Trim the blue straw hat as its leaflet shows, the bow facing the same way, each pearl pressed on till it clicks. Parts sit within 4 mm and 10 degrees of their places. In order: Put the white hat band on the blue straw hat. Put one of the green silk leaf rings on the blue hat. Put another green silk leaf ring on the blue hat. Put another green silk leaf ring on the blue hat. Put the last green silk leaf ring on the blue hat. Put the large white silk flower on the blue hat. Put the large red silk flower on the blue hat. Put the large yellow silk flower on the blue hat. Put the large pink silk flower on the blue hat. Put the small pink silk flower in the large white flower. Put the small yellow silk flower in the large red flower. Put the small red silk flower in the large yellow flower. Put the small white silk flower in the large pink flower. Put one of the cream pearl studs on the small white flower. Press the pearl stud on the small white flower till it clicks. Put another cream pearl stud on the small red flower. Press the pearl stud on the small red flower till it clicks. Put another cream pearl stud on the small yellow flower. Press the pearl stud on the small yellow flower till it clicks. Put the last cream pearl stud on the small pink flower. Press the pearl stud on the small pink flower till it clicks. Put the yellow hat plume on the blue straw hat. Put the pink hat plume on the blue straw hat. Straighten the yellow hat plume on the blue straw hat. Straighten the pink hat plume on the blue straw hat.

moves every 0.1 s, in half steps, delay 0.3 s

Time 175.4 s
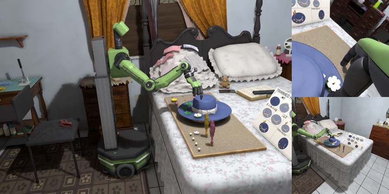C522 R576668667507600495541493409044t515506625i515587626m507543574r490540566e499658702

R521512612508478492500
R523514610508476494500
R527514611508474492500
R532514610508474492500
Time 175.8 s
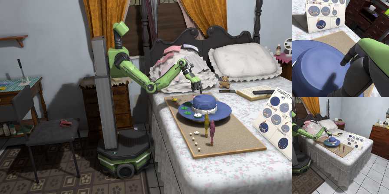C522 R579667689513599500551493415044t515506625i515587626m507543574r490540566e500665710

R536512609510474492500
R540512608510474492500
R545514607510474492500
R548514604510474492500
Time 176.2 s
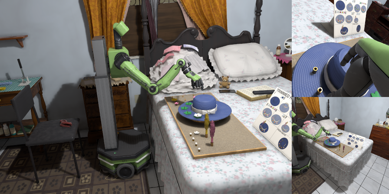C522 R585670711518598508566494425044t515506625i515587626m507543574r490540566e502671721

R550512602510476492500
R552516601510476494500
R555520599509478496500
R556530595507480496500
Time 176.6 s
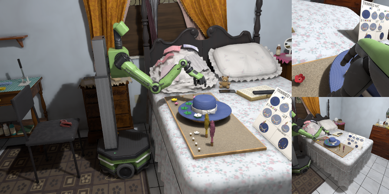C522 R595672733521596518578495438044t515506625i515587626m507543574r490540566e506674734

R553542590507480496500
R546562583507484496500
R541578571505488495500
R529594552505492497500
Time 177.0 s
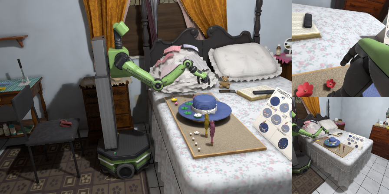C522 R606676753520594526587496450044t515506625i515587626m507543574r490540566e511671747

R520602536503494497500
R510600517
R505590505
R500568498500500500500
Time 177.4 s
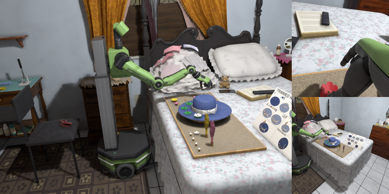C522 R614692766519593532591496458044t515506625i515587626m507543574r490540566e511671755

R500548500
R500526498
hold
hold
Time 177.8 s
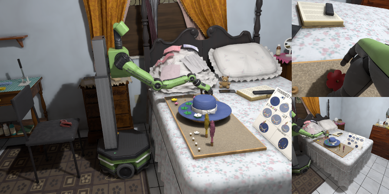C522 R615708768519593532591495459044t515506625i515587626m507543574r490540566e509674756

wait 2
R500502500
Rt499505500i500493500
Rt499509500i500489500
Ri500489500
Rt500508500i500488500
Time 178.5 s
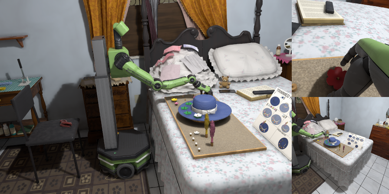C522 R615710768519593532591495459044t515506625i515587626m507543574r490540566e509674756

Rt500508500i500487500
Rt501498499i501498499
Rt501501499i501496499m500500498r500500498
Rm500500497r500500497
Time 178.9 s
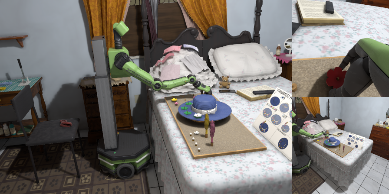C522 R615710768519593532591495459030t514514625i515576626m507543574r490540566e509674756

Rt500505499i500493499
Rt500504500m500500497r500500497
hold
Rm500501498r500501498
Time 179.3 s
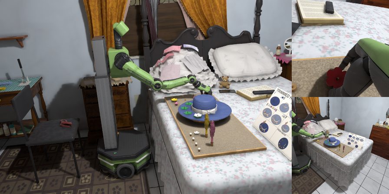C522 R615710768519593532591495459029t515514624i515574626m507543572r490540565e509674756

hold
R498490500t500502500
R498468500
R488444491500502500500
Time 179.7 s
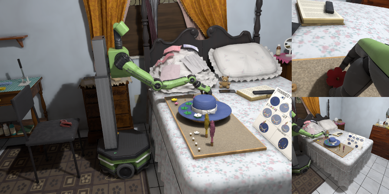C522 R615710768519593532591495459028t515516624i515573625m507543569r490541562e509674756

R472428479500506500500t500502500i501496500
R451432464500510500500t500502500m500500501
R449452463500510500500t500505500i500498501m499499506r500499505
R468482478t500512500i500497501
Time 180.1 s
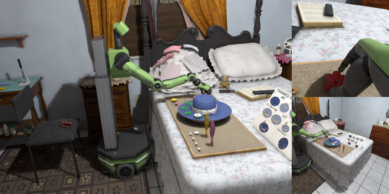C522 R614704767520593532591495458024t515517624i515568625m507544569r490541561e509674756

Rt500512500i500497500
Rt500512500i500494500
R500502500500500500500t500505500i500495500
Rt500504500i500496500
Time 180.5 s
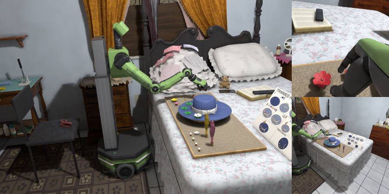C522 R605693760522593531588495453017t515522625i516566626m506543573r490540565e504680752

Rt500500499i500499499
Rt499494500i499506500
Rt500481501i499519501
Rt500475500i499526500
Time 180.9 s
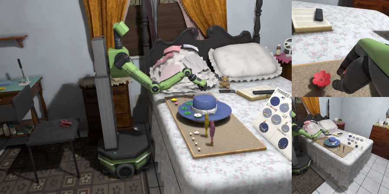C522 R605693760522593531588495453004t515533625i516560626m506543574r490540566e504680752

Rt500479500i500521500
Ri500511499
hold
hold
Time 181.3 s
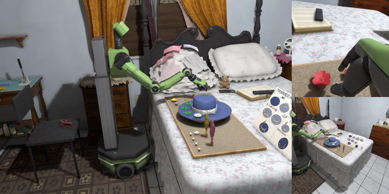C522 R605693760522593531588495453027t515518625i515576626m506543575r490540566e504680752

R503504503
R516512512500496500500
R529522523500494500500
R542536532500492500500
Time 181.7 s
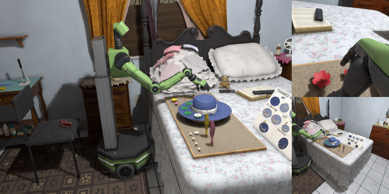C522 R605693761522593531588495453044t515506625i515587625m506543575r490540566e504680752

R546548533500492500500
R533554524
R516556512500498500500
R504548501
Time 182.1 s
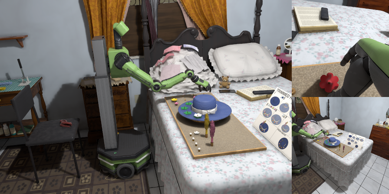C522 R612699765520593532590495457044t515506625i515587625m506543575r490540566e507676754

R500536498
R500520498
hold
R500502500
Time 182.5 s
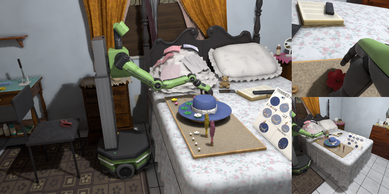C522 R615708768519593532591496459044t515506625i515587625m506543575r490540566e510674756

hold
Rt500503500i500496500
Rt500511500i500488500
R502502499t500511500i500488500
Rt500510500i500488500
Rt500509500i500488500
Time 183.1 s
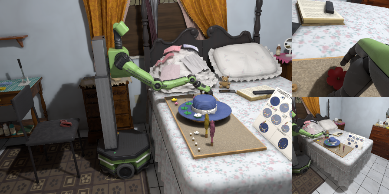C522 R615710768519593532591495459043t515506625i515586625m506543575r490540566e509674756

Rt500500499i500497500m500500499
Rt501501499i501497499m500500497r500500497
hold
Rt500507499i500494499m501500497r500500497
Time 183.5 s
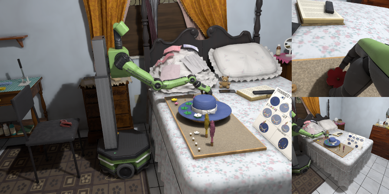C522 R615710768519593532591495459029t515515625i515575626m506543574r490540566e509674756

Rt500507500m501500497r500501498
Rr500501498
R500498500t500505500m500501498
R496480499t500504500
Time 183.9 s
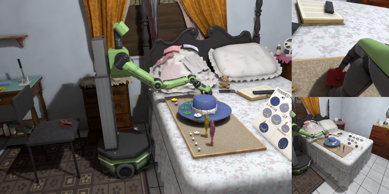C522 R615710768519593532591495459029t515515624i515574625m506543571r490540563e509674756

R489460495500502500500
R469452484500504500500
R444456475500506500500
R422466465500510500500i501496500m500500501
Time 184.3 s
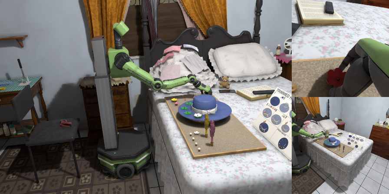C522 R615708767519593532591495459028t515516624i515574625m507544569r490541561e509674756

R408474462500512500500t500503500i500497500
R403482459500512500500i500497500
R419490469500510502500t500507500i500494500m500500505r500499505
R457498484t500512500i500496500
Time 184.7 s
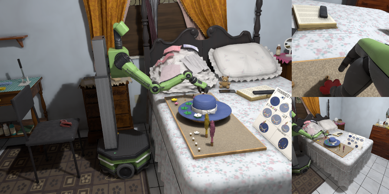C522 R605699763521593531589495455022t515519624i515569625m507544569r490541561e503682753

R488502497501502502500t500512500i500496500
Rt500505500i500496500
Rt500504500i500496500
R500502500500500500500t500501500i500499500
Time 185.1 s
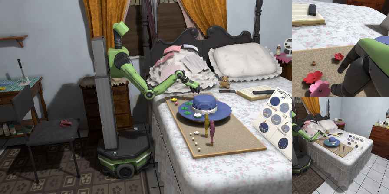C522 R589696756523593530586495449014t515526625i515565625m507544573r490540565e492690747

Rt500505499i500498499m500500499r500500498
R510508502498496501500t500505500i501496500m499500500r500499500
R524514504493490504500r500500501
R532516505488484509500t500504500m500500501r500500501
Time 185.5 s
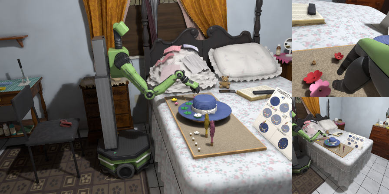C522 R589696756523593530586495448005t515533625i515561625m507544574r490540566e492690747

R532514505483480510500t500505500i500496500
R527514506481476512500t500505500i500496500
R523514505479474510500t500504500i500496500
R522514503479472510500i501496500
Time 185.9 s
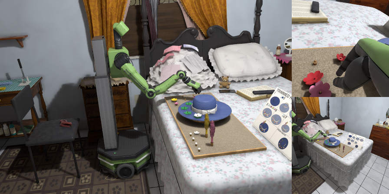C522 R593698757518595527589496454000t515538625i516557625m506544574r490540566e496688749

R522514503480472508500t500505498i501496498m500500499r500500499
R521514505480472506500t500506498i501495498m500500497r500500497
R521518507482472506500
R519528507485476505500m500500497r500500497
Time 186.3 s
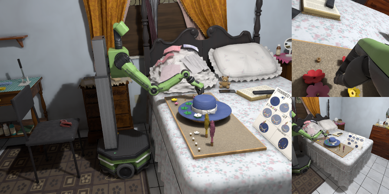C522 R597701757507599515596498471000t515541625i516554626m506544574r490540566e502682751

R518538504489482502500m500500497r500501498
R510542500494490501500m500500497r500501498
R504538499r500501498
R500528508500496500500
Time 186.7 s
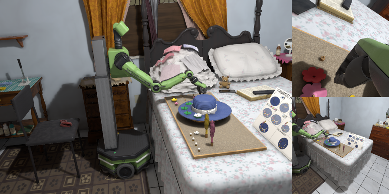C522 R602704758500600503599500490000t515543624i517554625m506544571r490540563e507677753

R500514518500494500500
R500504527500492498500
R500502527500492498500i500496499
R498502528500492500500
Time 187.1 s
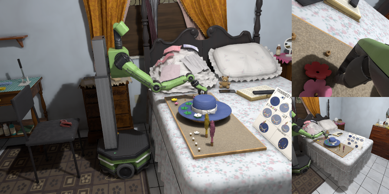C522 R603712758500600500600501495000t515543624i517554625m506544568r490541561e507677753

R499502529500492500500
R499502529500492500500t500504499i501496499
R500502527500492500500
R500492518
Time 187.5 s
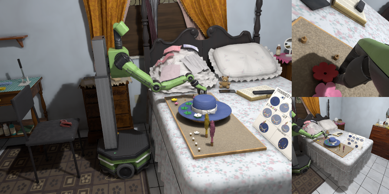C522 R603712764500600500600500501000t515543624i516554626m507544568r490541560e507677756

R499480506
R498468501
R498462508500498500500
R496464518500496500500
